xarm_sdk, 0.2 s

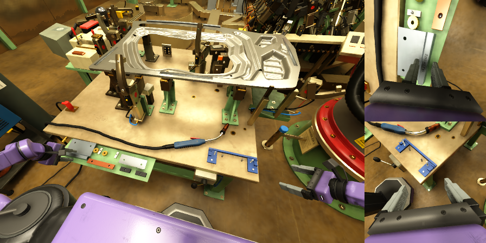R 377 -356 135, 37 53 -76, 82 -57 0, 94. L 272 650 21, 35 -4 -94, -94 -3 -35, 33. Base. Head 14 53. Camera 123 18 705, 58 15 -80, 24 -97 0
right.set_servo_cartesian([376.6, -355.8, 135.0, 180.0, -40.2, 55.0])
right.set_gripper_position(850)
left.set_servo_cartesian([272.2, 649.7, 20.7, -159.7, -2.8, -89.0])
left.set_gripper_position(300)
base.move(0.0, 0.0, 0.0)
head.move(13.9, 53.0)

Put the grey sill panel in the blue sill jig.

right.set_servo_cartesian([376.3, -355.7, 135.2, 180.0, -40.2, 55.0])
left.set_servo_cartesian([279.6, 648.5, 2.3, -160.1, -2.1, -88.5])
